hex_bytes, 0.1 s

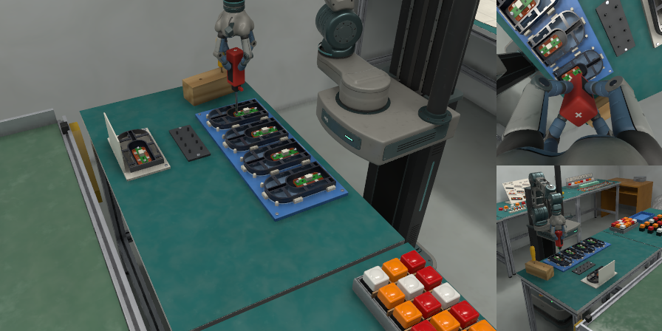R -44 667 1332, 0 100 0, -62 0 79, 35, tips 0 -27 156, 26 0 157, 0 27 157, -28 0 157. Base. Camera 1675, -1 62 78, 100 1 0

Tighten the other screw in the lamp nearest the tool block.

7FF8017F5801800763DF580080080080080080D800800800800800800800800800
